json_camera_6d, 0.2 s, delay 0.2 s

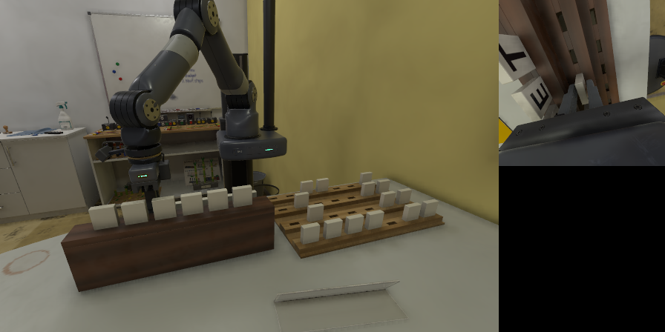R -212 102 503, 3 94 33, -27 -31 91, 21. Base. Camera 359, -3 -95 -32
{"arm": {"position": [-0.212, 0.102, 0.503], "rotation": [-0.962, 0.115, -0.249, -0.273, -0.312, 0.910], "gripper": 0.021}, "base": [0.000, 0.000, 0.000]}

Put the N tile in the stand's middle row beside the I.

{"arm": {"position": [-0.211, 0.078, 0.495], "rotation": [-0.962, 0.115, -0.249, -0.273, -0.311, 0.910], "gripper": 0.021}, "base": [0.000, 0.000, 0.000]}
